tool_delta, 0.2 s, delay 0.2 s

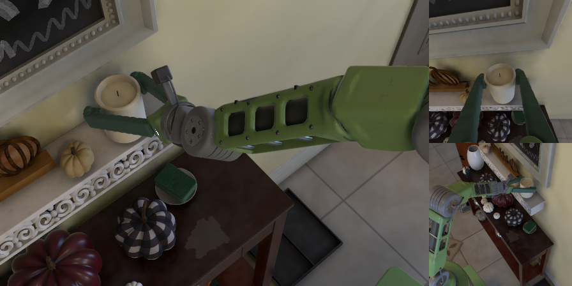R -193 922 651, -59 55 59, 71 0 71, 93. Camera 2125, -1 86 51, 100 1 0

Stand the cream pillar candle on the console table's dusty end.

R493498475500500500477
